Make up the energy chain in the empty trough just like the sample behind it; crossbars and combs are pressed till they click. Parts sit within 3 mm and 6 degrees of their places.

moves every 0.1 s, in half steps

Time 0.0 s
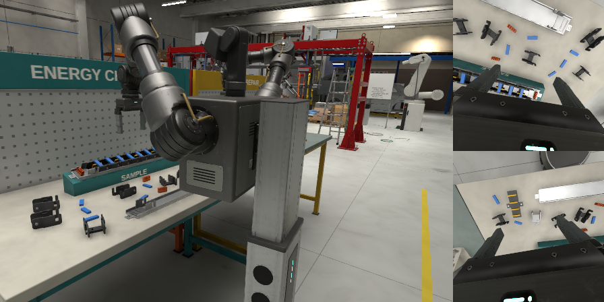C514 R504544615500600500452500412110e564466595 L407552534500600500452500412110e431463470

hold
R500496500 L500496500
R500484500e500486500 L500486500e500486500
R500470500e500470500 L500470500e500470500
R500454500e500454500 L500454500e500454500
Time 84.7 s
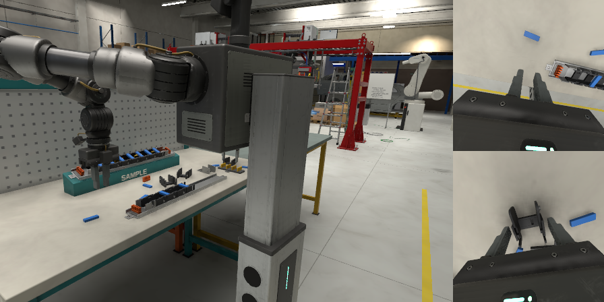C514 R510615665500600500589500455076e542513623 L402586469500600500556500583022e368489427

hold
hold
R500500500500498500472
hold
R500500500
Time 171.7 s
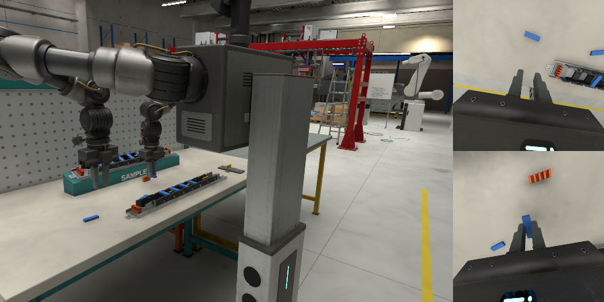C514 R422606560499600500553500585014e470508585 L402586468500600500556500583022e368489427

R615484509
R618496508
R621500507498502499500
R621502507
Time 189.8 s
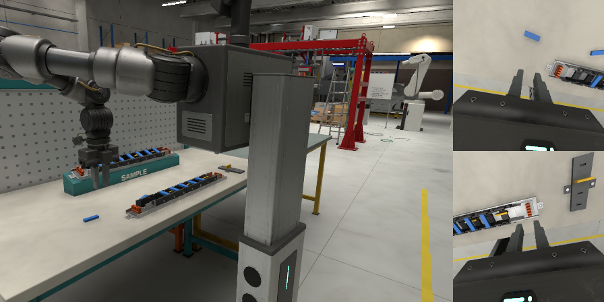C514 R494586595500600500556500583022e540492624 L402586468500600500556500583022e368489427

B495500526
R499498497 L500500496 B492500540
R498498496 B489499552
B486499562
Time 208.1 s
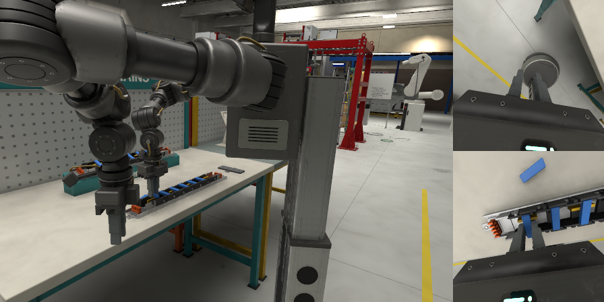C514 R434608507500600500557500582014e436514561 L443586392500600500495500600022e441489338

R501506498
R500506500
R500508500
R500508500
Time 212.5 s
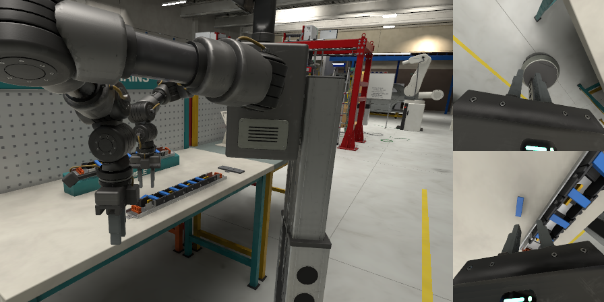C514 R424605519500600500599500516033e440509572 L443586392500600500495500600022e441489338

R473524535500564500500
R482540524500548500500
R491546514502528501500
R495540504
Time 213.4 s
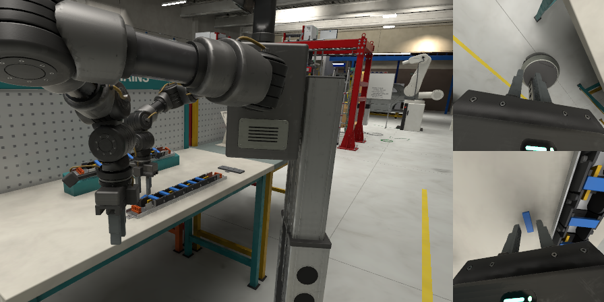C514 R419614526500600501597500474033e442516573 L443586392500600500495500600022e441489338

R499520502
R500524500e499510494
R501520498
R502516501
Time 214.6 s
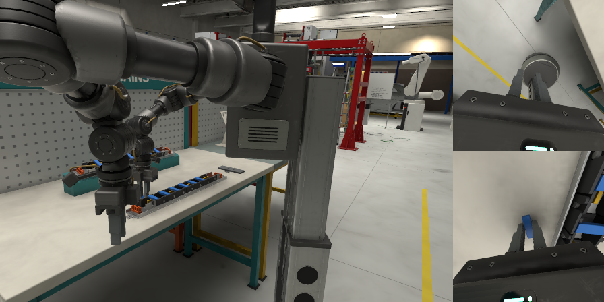C514 R419619526500600501597500474014e442519572 L443586392500600500495500600022e441489338

hold
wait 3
R501478498
R503456502500498500500
R516432512500486500500
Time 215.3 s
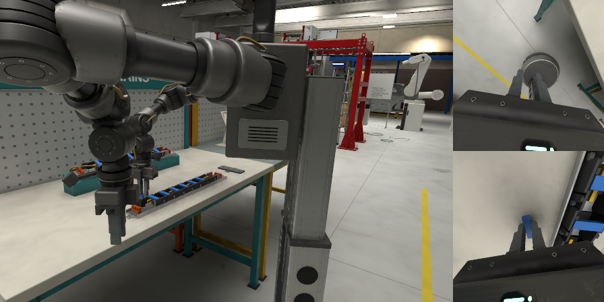C514 R419617526500600500597500474014e442517573 L443586392500600500495500600022e441489338

R537428528498474499500
R561440546498462499500
R579464562500456500500e550466574
R590484571501452498500e557478574
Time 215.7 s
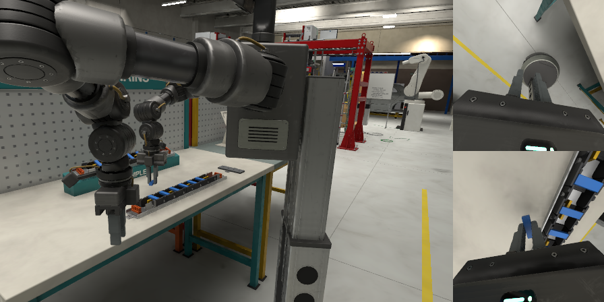C514 R427605532500600500600500492014e448509584 L443586392500600500495500600022e441489338

R593494573501450498500e566488575
R593500573501448498500e576494578
R593500570500446500500
R593500570498446499500
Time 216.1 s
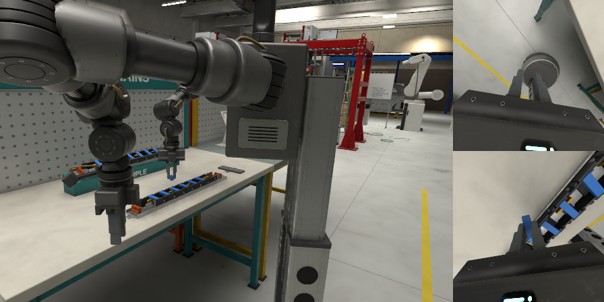C514 R446604547499600500595500530014e462507599 L443586392500600500495500600022e441489338

R593500573501446498500
R592500572501448498500
R592500572500448500500
R591502569500452500500
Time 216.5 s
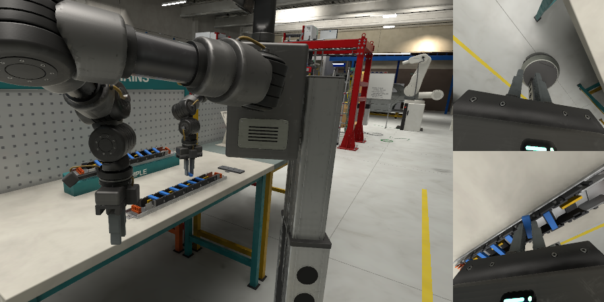C514 R464604561500600500579500561014e482507612 L443586392500600500495500600022e441489338

R588504567500456500500
R580508560500462500500
R565512550500470500500
R542520534500480500500
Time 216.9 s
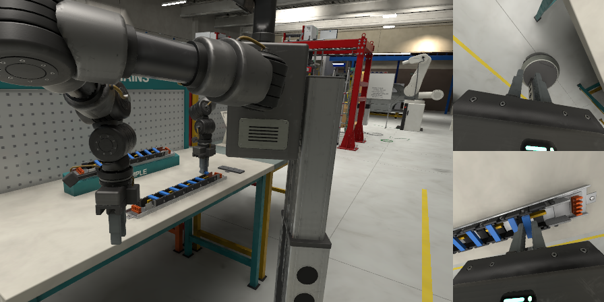C514 R479605573500600500561500579014e505506620 L443586392500600500495500600022e441489338

R522522518501488498500
R507516507
R502508501500498500500
hold
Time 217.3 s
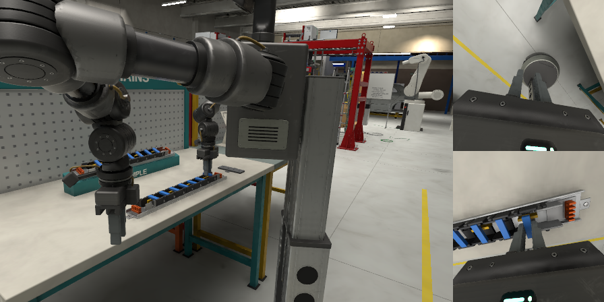C514 R481608576500600500557500582014e509507621 L443586392500600500495500600022e441489338

hold
hold
R499502502
R496504502
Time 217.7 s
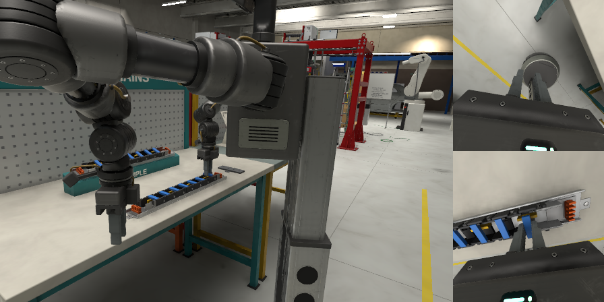C514 R482608576500600500557500582014e509507621 L443586392499600500495500600022e441489338

R496506502
R499506502
R500508500
R500508500
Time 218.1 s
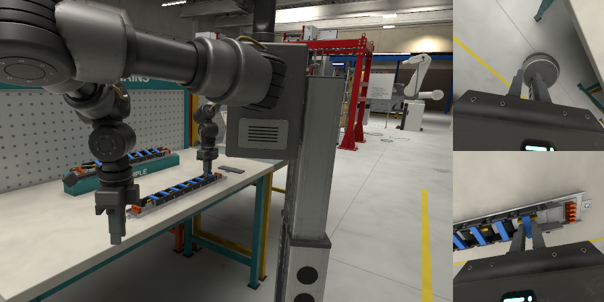C514 R481609576500600500557500582014e509507621 L443586392500600500495500600022e441489338

hold
hold
R499500502
R499494502
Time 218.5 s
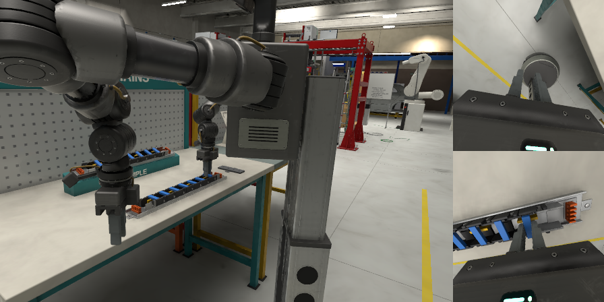C514 R481609576501600500557500582014e509507621 L443586392500600500495500600022e441489338

hold
R500496500500498500500
R498502499
R498504499
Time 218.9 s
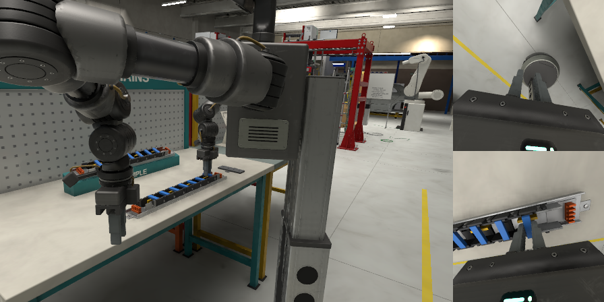C514 R481609576500600500556500583014e509507621 L443586392500600500495500600022e441489338

R500506500
R500508500
hold
hold
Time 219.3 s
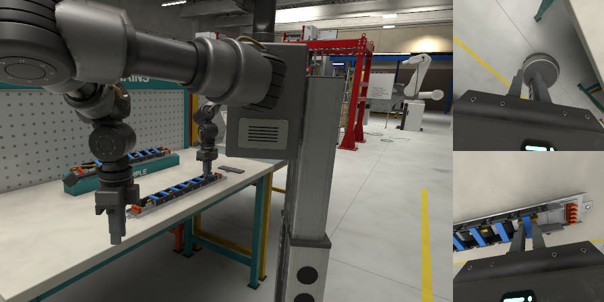C514 R481610576500600500556500583014e508508620 L443586392500600500495500600022e441489338

hold
R502506501
R502514501
R500518500
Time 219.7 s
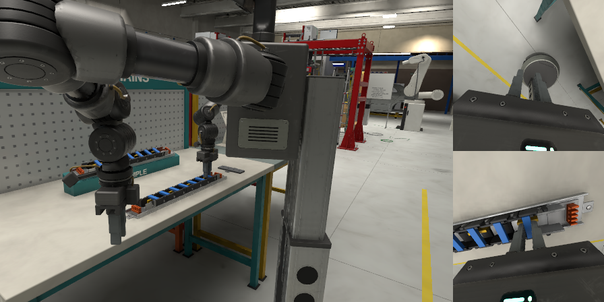C514 R481611576500600500556500583014e508508620 L443586392500600500495500600022e441489338

R500518500
hold
hold
R500510500
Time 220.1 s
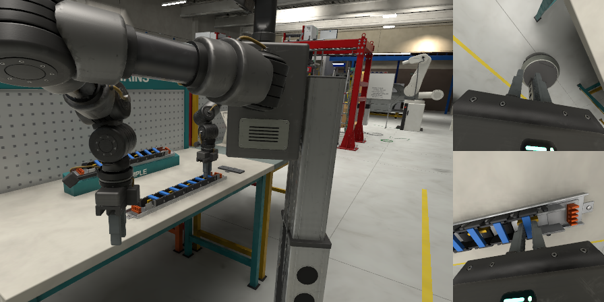C514 R481611576500600500556500583014e508508620 L444586392499600500495500600022e441489339

R500504500
R500498500
R500494500
R500492500
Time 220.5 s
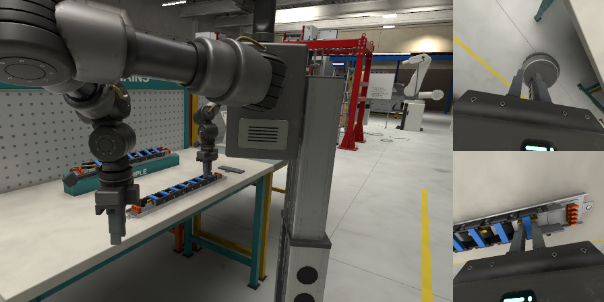C514 R481611576500600500556500583014e508508620 L443586392500600500495500600022e441489338

hold
R501496498
hold
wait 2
R500502500
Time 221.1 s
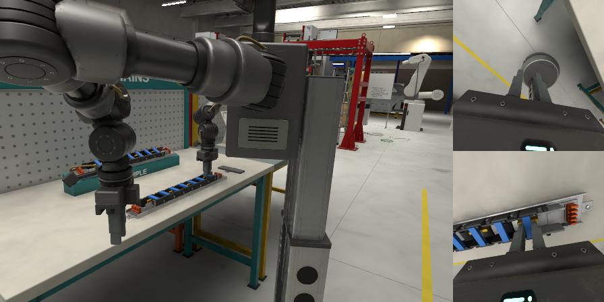C514 R481610576500600500556500583014e509508621 L443586392500600500495500600022e441489338

R500506500
hold
R500502500500500500510
hold
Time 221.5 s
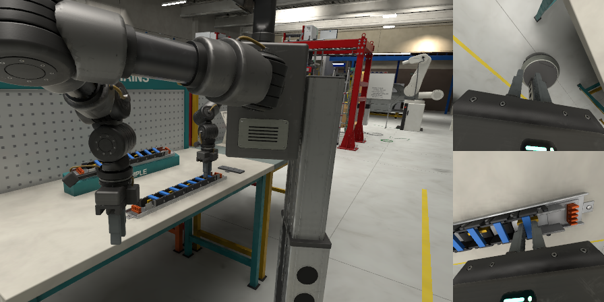C514 R481611576500600500556500583015e508508620 L443586392500600500495500600022e441489338

hold
hold
hold
hold
R500478500 L500500500500500500540
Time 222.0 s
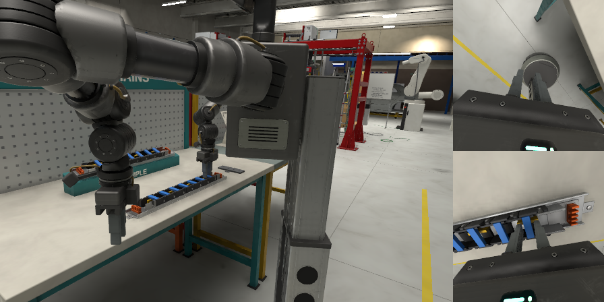C514 R481611576500600500556500583024e508508620 L443586392500600500495500600022e441489338

R500454500500500500540 L500500500500500500540
R501428498500500500540 L500500500500500500540
R501416498500500500540 L501500498500500500540
R500414500500500500540 L500500500500500500540
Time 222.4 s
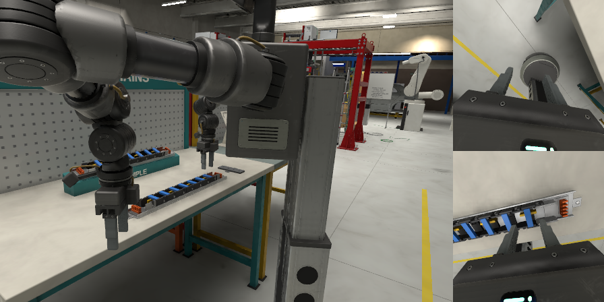C514 R481597576499600499556501583052e513504621 L443586392500600500495500600069e441489339

R500424500501500498540 L500500500500500500540
R499450497501500498540e500476500 L500500500500500500533e502500501
R499474497501500498536e488472500 Le503500499
R497488501e488466500 Le503500499
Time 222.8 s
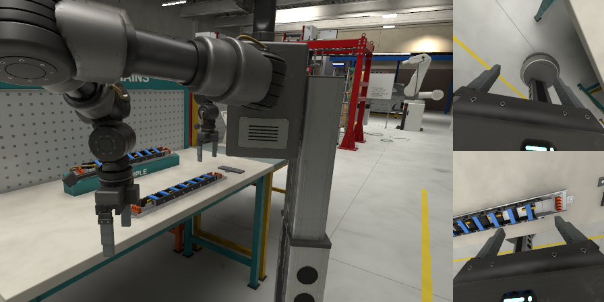C514 R481589576500600500556500583103e514500622 L443586392500600500495500600110e441489338

R501492506e497474498
R502490504e501480498
R503494502
hold
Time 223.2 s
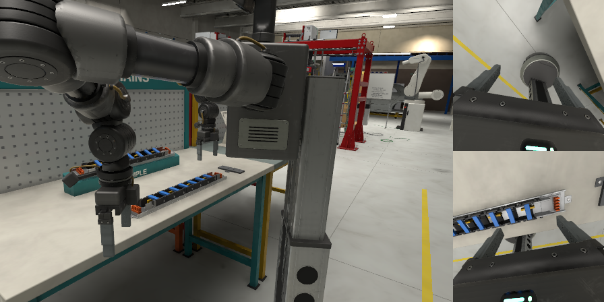C514 R481587576500600500556500583110e514496622 L443586392500600500495500600110e441489339

hold
hold
R500498500
R500498500
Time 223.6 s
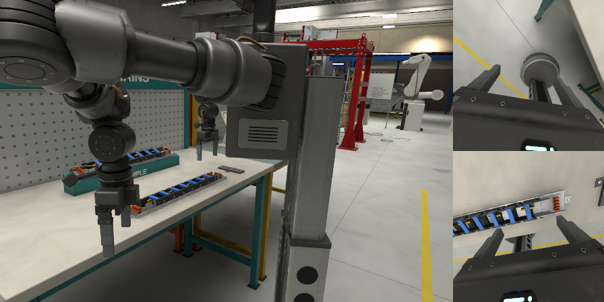C514 R481587577500600500556500583110e514496622 L443586392500600500495500600110e441489339

hold
hold
hold
hold
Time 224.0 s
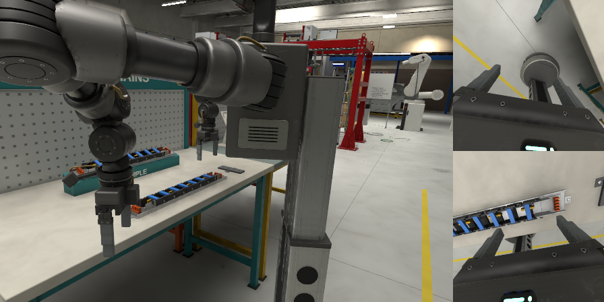C514 R481587577500600500556500583110e514496622 L443586392500600500495500600110e441489339

hold
hold
hold
hold
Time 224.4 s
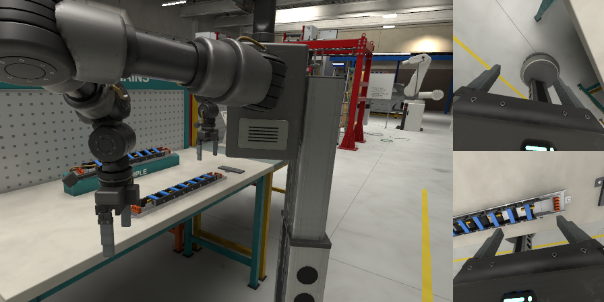C514 R481587577500600500556500583110e514496622 L443586392500600500495500600110e441489339

done
